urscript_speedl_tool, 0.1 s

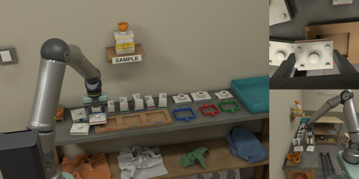R -229 872 1312, -1 100 0, 99 1 14, 79. Base. Camera 936, -3 49 87, 100 6 0

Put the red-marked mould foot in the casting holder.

speedl(in_tool([0.000, 0.000, 0.000, 0.00, 0.00, 0.00]), a=5)
rq_move(93)
set_base([0.012, -0.154, 0.00])
